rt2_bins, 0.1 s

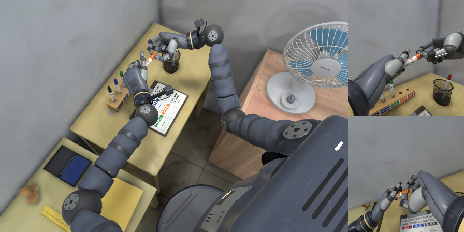R 601 -232 246, 8 90 -42, 100 -8 3, 3, tips 19 33 107, 19 57 110, 7 45 63, -10 43 56, -22 42 51. L 621 -202 182, 45 -67 -59, -83 -7 -56, 0, tips 63 -96 80, 22 -50 74, 5 -51 75, -12 -47 70, -29 -46 62. Base. Camera 192 112 869, 28 -34 -90, -72 -70 4

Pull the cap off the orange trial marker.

0 128 128 128 128 128 128 254 128 128 128 128 128 128 128 128 128 128 128 128 128 128 128 128 128 128 128 128 128 255 126 127 128 128 128 127 128 127 127 128 128 128 128 128 128 128 128 128
